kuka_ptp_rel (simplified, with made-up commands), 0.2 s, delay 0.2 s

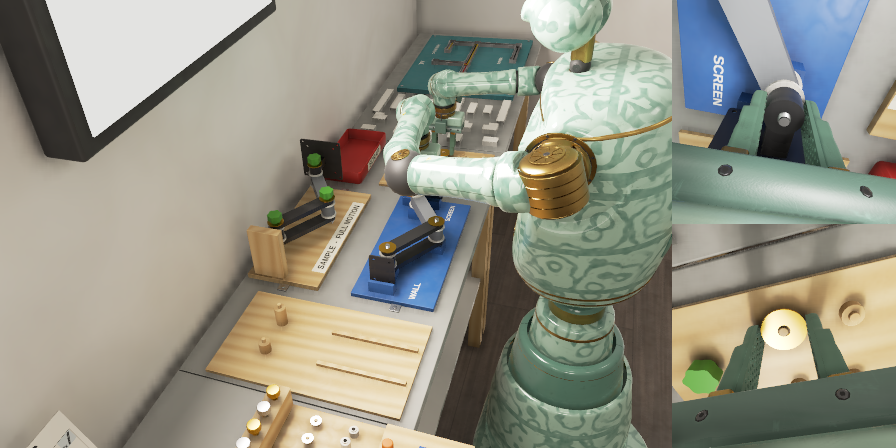R joints 34 57 -33 88 95 -107 -45, 453 -447 20, 0 0 -100, -100 -6 0, 39. L joints 80 -11 -88 69 107 -108 28, 429 -125 95, 0 0 -100, 100 5 0, 32. Torso joints 333. Base. Camera -27 1202 1018, 38 -71 -59, -91 -41 -8

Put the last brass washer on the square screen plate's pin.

R: GRIP(28.9)
L: GRIP(21.3)
